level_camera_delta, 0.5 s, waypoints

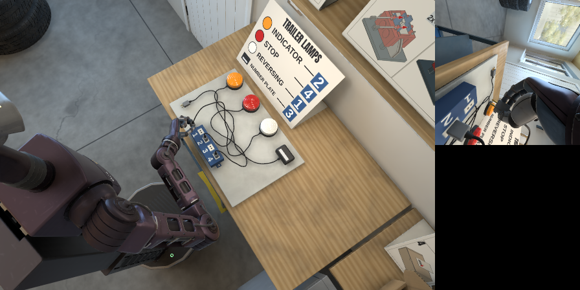R -134 938 405, 75 48 45, -51 -1 86, 14, tips 13 27 104, 20 54 105, 5 54 105, -9 35 47, -18 34 43. Base. Camera 1056, -3 94 33, 100 4 0

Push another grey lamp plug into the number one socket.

R525512500513500477486t503528487i498486495m500486494r500500500l500500500 B500500500
